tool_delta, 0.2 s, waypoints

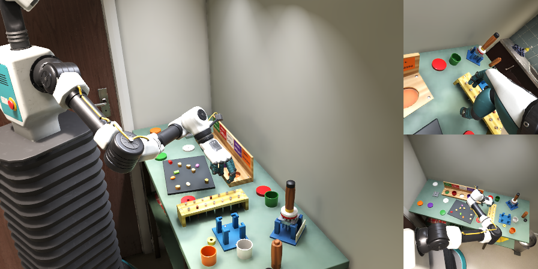R 28 771 1179, 0 100 0, 70 0 -71, 61, tips 15 9 125, 23 85 126, 7 84 126, -10 40 66, -21 39 59. Base. Camera 873, -3 46 89, 100 6 0

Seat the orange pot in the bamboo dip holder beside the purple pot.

R501500500500501500501t500501500i500500500m500501500r500500500l499500500 B519489368
